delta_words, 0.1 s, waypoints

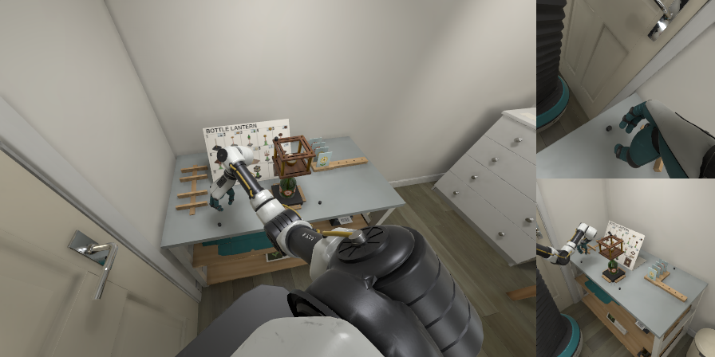R -167 641 449, 0 100 0, -82 0 -58, 27, tips 15 26 125, 24 68 125, 6 67 125, -10 40 66, -21 39 59. Base. Head -41 46. Camera 1476, 1 73 68, 100 -1 0

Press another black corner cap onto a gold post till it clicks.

R left 27 down 42 near 23 ccw 5 open 1t500500500i500501500m500501500r500500500l500501500 B500500500 E498500
